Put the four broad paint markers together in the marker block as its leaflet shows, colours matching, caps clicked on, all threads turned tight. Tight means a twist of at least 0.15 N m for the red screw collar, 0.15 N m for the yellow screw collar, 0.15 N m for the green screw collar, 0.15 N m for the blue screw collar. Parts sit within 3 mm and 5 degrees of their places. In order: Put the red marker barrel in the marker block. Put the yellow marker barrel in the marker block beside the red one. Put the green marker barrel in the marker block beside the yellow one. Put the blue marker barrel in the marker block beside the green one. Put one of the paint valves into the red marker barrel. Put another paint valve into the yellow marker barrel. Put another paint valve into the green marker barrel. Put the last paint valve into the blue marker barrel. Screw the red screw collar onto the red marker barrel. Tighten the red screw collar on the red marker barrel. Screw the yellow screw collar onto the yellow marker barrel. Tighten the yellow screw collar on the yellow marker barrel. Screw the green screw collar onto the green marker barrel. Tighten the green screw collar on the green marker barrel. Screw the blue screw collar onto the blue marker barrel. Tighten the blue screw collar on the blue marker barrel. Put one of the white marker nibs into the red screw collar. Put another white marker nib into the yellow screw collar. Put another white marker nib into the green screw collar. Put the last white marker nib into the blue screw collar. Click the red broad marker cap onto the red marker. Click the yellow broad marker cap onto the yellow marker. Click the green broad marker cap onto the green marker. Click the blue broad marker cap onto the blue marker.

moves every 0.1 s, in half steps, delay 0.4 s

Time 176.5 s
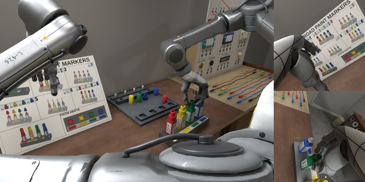C525 R560597432499600499595501531025t515531635i526571636m506572635r489544571e608510444 L438561388500600500562500421104t509510633i525388635m507387635r489387631e426549292

R503498497501382502500
R503498497501382502500
R504496499501384502500e633498468
R504496499501384502500
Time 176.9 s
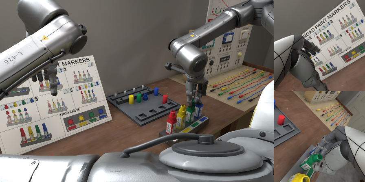C525 R560597432500600499532501595024t515531635i526571636m507571635r489544571e618504441 L438561388500600500562500421104t509510633i525388635m507387635r489387631e426549292

R501496497501388504500t500502500i500497500m500499500
R502496499501426504500t501506500i500494500m500495500
Ri500494500
Rt501506500i500493500m500495500
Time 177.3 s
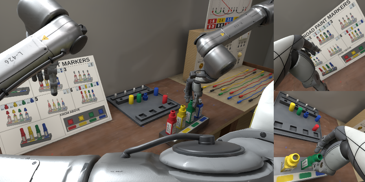C525 R560597432502600499451502587024t515531635i526571636m507571635r489544571e643503436 L439561388500600500562500421104t509510633i525388635m507387635r489387631e426549292

Rt500503500i500494500m499500500
Rt501506498i499497499m499498499
Rt501510497i499496498m499496498r500500497
Rt501508497i499498498m500497499
